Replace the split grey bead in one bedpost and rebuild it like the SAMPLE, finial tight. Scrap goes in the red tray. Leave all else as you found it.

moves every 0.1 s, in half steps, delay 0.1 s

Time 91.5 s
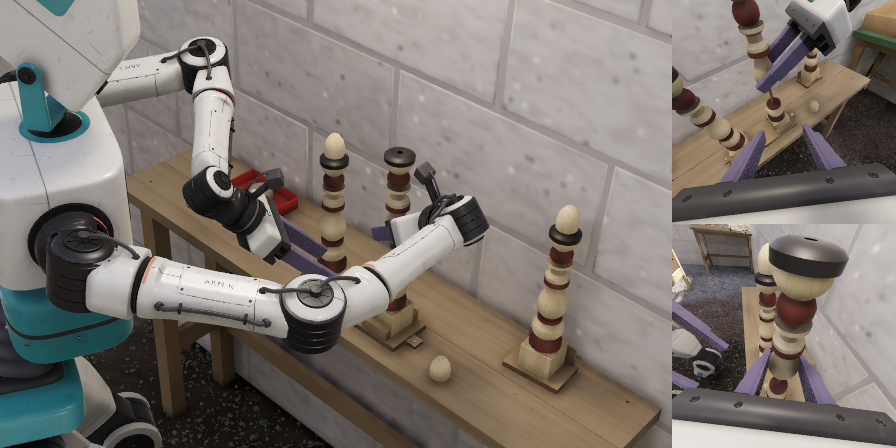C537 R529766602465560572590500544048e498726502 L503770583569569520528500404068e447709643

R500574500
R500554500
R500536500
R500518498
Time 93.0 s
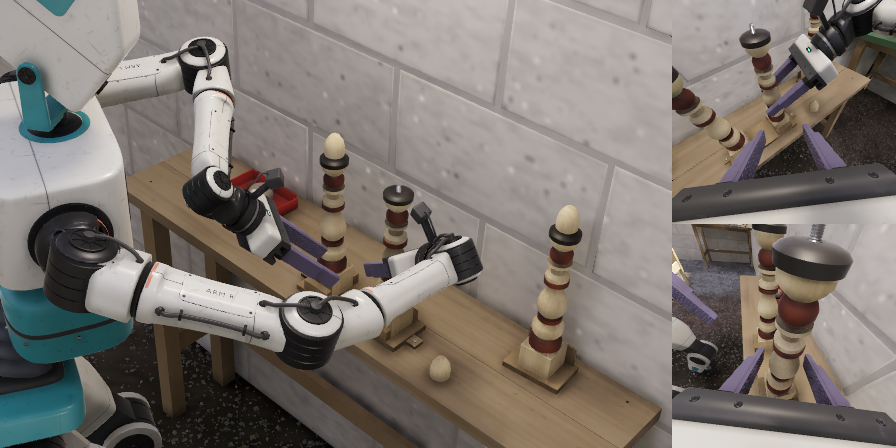C537 R530781601465560572590499544072e497734503 L503770583569569520528500404068e447709643

R524460452498498500497
R526464450496498498497
R522482454492496497500
R526520454475488486500
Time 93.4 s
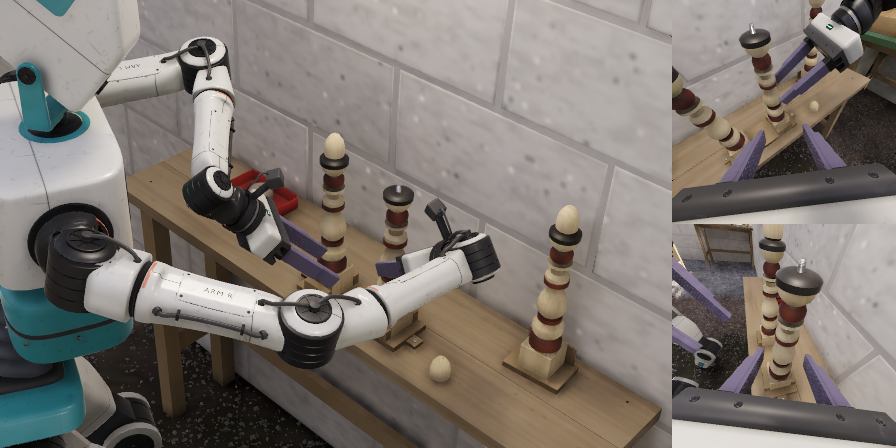C537 R534774592465561571590500544072e497730500 L503770583569569520528500404068e447709643

R534558449454480474492
R541582442436474461500e508458568
R551592433430470452500e503462564
R555584433433470449500
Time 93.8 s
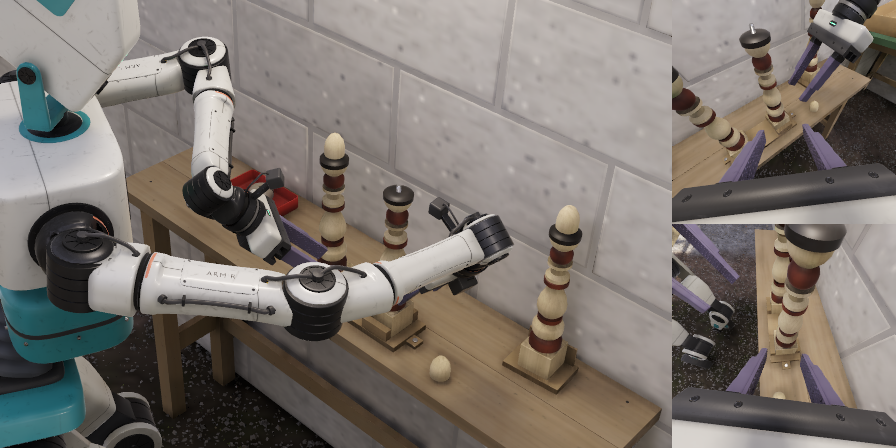C537 R541784580471585544583499556061e499723509 L503770583569569520528500404068e447708643

R549570442446474452500
R535552461465482467500
R520538478480490482500
R507522491491494491500
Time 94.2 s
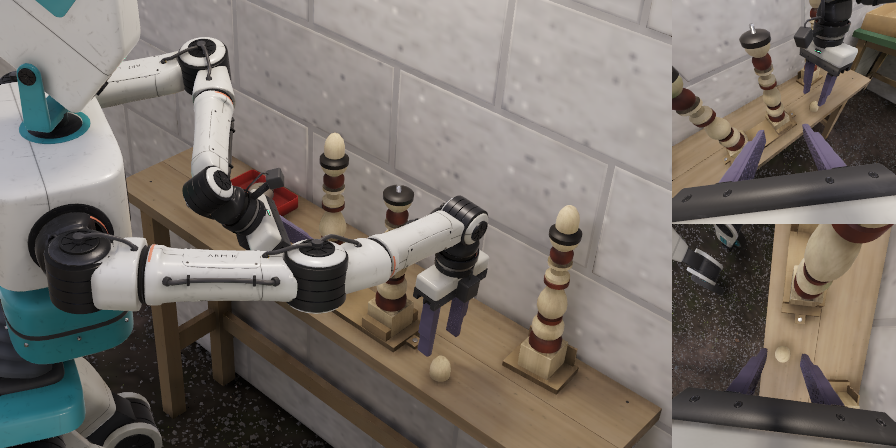C537 R551799568496600504571500570061e499720515 L503770583569569520528500404068e447709643

L500500500
hold
hold
R500514500
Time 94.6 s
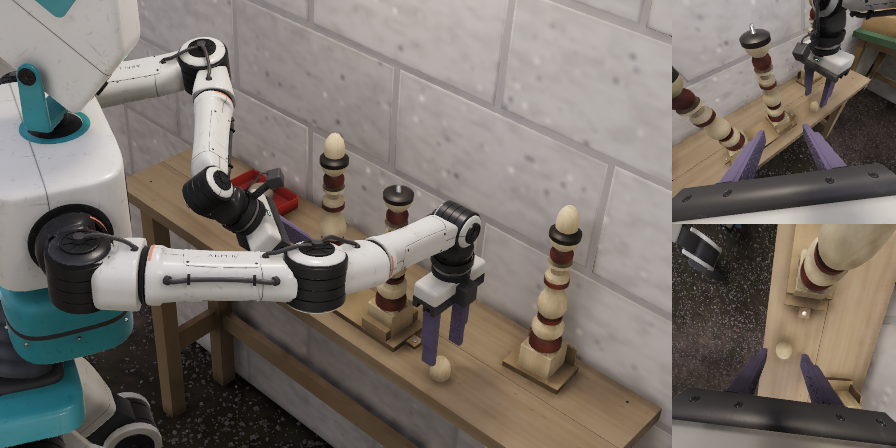C537 R552802567500600500569500572061e499720516 L503770583569569520528500404068e447709643

R500530500500502500500
R500546500
R500552502
R500546500
